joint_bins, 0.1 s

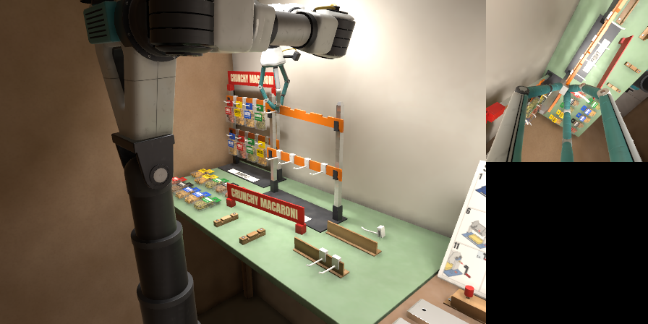R joints 83 3 -74 69 -107 94 64, 572 164 352, 14 8 -99, -99 2 -14, 8, tips 0 -17 200, 6 4 200, -6 3 199. Torso joints 527. Base. Camera -286 -738 572, 58 75 -32, 78 -63 -6

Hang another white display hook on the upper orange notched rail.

127 128 128 128 128 127 128 0 128 128 128 128 128 128 128 128 128 128 128 128 128
